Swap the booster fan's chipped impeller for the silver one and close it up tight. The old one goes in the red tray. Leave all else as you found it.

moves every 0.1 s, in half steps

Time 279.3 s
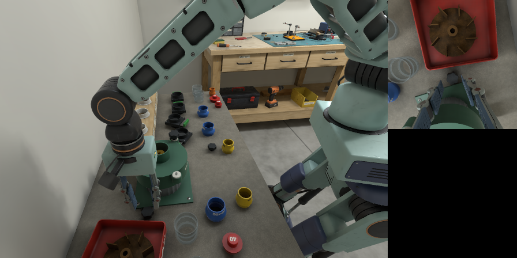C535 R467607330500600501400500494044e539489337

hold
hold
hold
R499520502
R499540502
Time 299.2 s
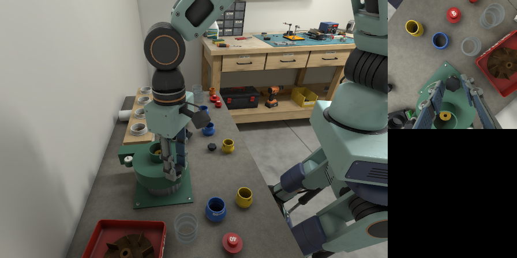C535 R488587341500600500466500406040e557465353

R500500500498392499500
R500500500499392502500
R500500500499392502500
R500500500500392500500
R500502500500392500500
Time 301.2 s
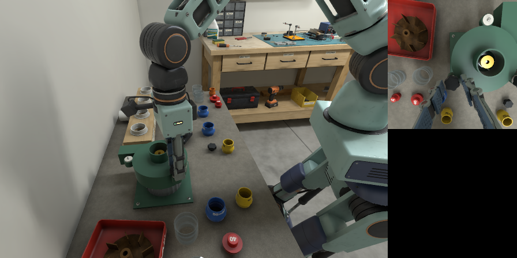C535 R488588341500600500462500592040e549471384

hold
hold
R499500502500500500460
hold
R500500500
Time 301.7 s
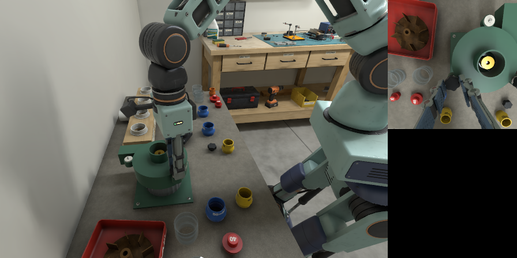C535 R487588341500600500461500592030e548471384

hold
hold
hold
R501500498500526500500
R501500498500570500500
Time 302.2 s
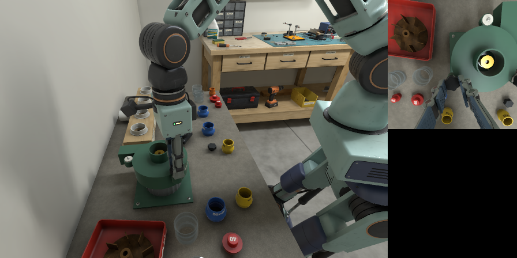C535 R487588341500600500468500595029e549471383

R501500498501598498500
R500500500501606498500
R500500500500610500500
R500500500500610500500
R502500501501608498500
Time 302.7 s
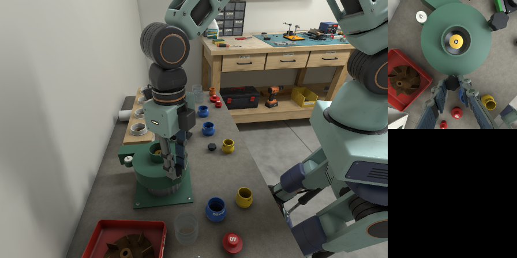C535 R487588341500600500562500578029e551467375

R502500501501606498500
R502500501501608498500
R502500501501608498500
R502500501501608498500
R502500501502608496500
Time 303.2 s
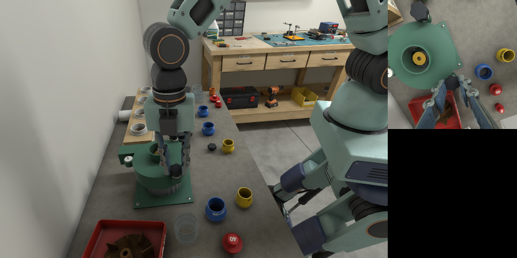C535 R487587341499600500599501488029e554465367

R504500502502610496500
R504500502500608496500
R504500502499608497500
R504500502499610497500
R504500500499610497500
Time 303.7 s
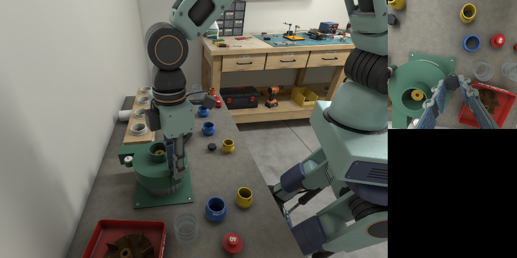C535 R487587341499600500541501409029e556464359

R504500500499608497500
R504500500497608496500
R504500500497610496500
R504500500499610497500
R504500500498608499500e506504465
